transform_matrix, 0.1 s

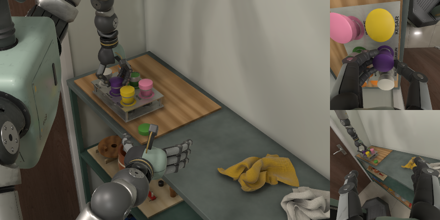R 386 -44 317, 15 94 -30, 97 -19 -13, 126, tips 0 -75 145, 23 74 147, 0 74 147, -23 74 147. L 193 562 110, 4 4 -100, -86 -50 -6, 42, tips 0 27 144, 23 -22 145, 0 -33 147, -23 -23 145. Base. Camera 481 -1030 1122, -6 81 -58, 100 6 -2
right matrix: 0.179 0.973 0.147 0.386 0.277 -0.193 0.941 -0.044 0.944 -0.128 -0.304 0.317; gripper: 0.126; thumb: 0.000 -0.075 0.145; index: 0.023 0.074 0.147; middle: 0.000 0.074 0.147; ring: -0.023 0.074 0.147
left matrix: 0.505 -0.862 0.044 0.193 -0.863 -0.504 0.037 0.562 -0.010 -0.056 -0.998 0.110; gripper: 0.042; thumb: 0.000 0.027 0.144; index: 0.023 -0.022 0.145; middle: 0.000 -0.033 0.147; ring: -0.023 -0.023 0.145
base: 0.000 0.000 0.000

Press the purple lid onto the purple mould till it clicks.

right matrix: 0.178 0.973 0.147 0.386 0.276 -0.193 0.942 -0.044 0.944 -0.127 -0.303 0.318
left matrix: 0.506 -0.862 0.042 0.193 -0.863 -0.504 0.037 0.562 -0.011 -0.056 -0.998 0.108; gripper: 0.027; thumb: 0.000 -0.001 0.133; index: 0.023 -0.013 0.142; middle: 0.000 -0.012 0.142; ring: -0.023 -0.012 0.142
